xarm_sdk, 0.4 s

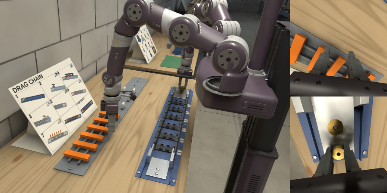R 234 -531 29, 0 -1 -100, 100 8 0, 27. L 466 137 81, 0 0 -100, -38 92 0, 42. Base. Camera 144 958 656, 20 -88 -44, -96 -25 7
right.set_servo_cartesian([234.4, -531.0, 29.3, 180.0, 0.3, 94.6])
right.set_gripper_position(246)
left.set_servo_cartesian([465.6, 136.5, 80.5, 180.0, 0.1, -157.6])
left.set_gripper_position(377)
base.move(0.0, 0.0, 0.0)

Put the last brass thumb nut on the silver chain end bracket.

right.set_servo_cartesian([234.1, -531.1, 27.2, 179.7, -0.1, 39.2])
right.set_gripper_position(0)
left.set_servo_cartesian([465.4, 136.2, 80.8, 180.0, 0.1, -157.6])
